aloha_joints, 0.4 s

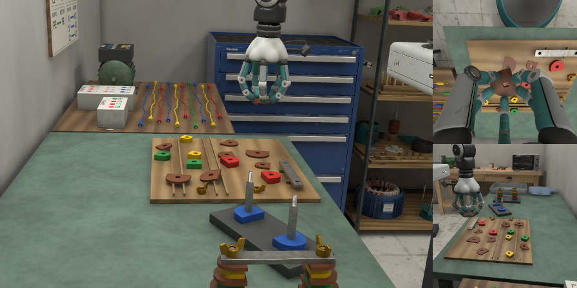R joints 30 23 124 0 32 -67, 429 -215 166, 0 -1 -100, 80 60 0, 43, tips 0 -31 145, 28 -5 145, 20 20 145, -19 23 146, -28 -10 146. Torso joints 763. Base. Camera 671 1071 451, -9 -95 -31, -100 9 4
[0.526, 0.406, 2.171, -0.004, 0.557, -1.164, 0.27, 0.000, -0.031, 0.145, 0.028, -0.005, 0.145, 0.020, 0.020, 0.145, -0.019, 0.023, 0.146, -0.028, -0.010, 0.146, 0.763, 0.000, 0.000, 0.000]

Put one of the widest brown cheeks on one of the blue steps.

[0.259, 0.326, 2.211, 0.003, 0.605, -0.953, 0.18, 0.000, -0.024, 0.143, 0.017, -0.006, 0.141, 0.009, 0.013, 0.140, -0.010, 0.014, 0.141, -0.015, -0.005, 0.141, 0.763, 0.000, 0.000, 0.000]
